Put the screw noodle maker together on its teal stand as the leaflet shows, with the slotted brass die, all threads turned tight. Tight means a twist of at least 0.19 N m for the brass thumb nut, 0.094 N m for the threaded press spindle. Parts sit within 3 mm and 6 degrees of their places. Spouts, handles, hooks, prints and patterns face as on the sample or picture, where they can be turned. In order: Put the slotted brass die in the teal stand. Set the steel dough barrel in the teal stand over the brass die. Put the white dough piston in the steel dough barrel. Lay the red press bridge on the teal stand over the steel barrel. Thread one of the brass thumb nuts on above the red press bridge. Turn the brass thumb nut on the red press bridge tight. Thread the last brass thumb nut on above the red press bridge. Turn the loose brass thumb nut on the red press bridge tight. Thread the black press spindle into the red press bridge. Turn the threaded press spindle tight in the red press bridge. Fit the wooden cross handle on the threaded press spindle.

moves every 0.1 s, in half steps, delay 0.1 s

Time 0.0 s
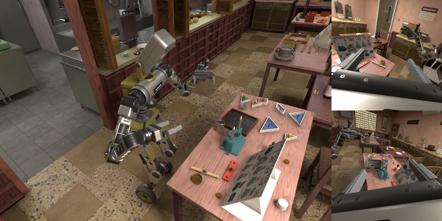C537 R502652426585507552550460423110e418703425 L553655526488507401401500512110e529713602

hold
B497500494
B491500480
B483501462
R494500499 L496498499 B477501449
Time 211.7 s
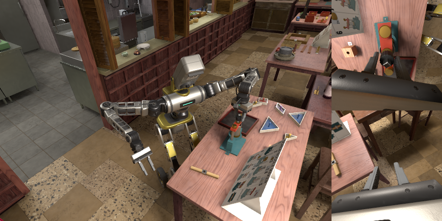C537 R466725411544564437418500443038e396679500 L601695481501600500427501569041e634653544

L500498500498390502500
L500500498500390500500e490480508
L500500500500390500500
L500500500498390500500
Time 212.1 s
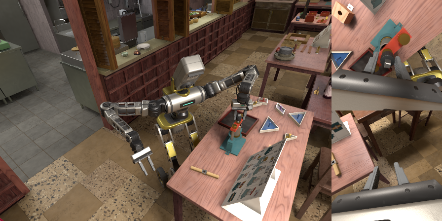C537 R466725411544564437418500443038e396679500 L601695481501600500400501492041e632649546

L500502500500390500500e488478510
L500500500500388502500
L500498500498388500500
L500500500500390500500
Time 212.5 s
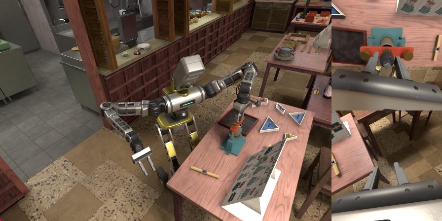C537 R466725411544564437418500443038e396679500 L601695481501600499439500420041e630645548

L500500500500390502500e495492503
L500500500500390502500e502502500
L500500500500392500500
L500500500500398500500
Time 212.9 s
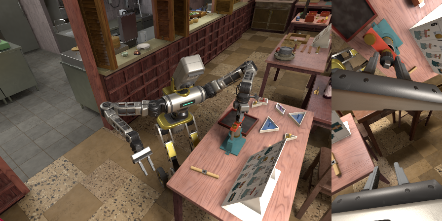C537 R467725411544564437418500443038e396679500 L601695481501600500517500401041e628643548

L500500500500416500500
L500500500500452500500
L500500500500484500500
hold
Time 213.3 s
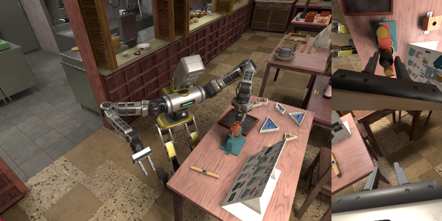C537 R466725411544564437418500443038e396679500 L601695481501600500555499416041e627641549

L500500500500500500460
hold
hold
hold
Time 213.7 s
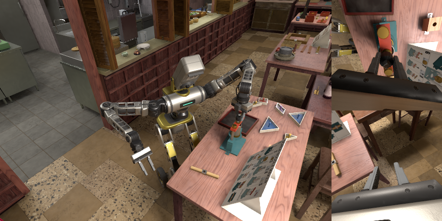C537 R466725411544564437418500443038e396679500 L601695481501600500555500416031e627641549

L500500498498510500500
L500500498500542500500
L500500498500574500500
L500502500500596500500
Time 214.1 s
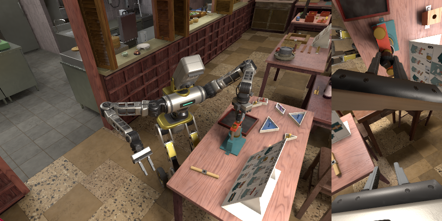C537 R466725411544564437418500442038e396679500 L601695481501600500528500404031e629643548

L500502500500608500500
L500502500500610498500
L500502500500610498500e511518494
L500502502500610498500
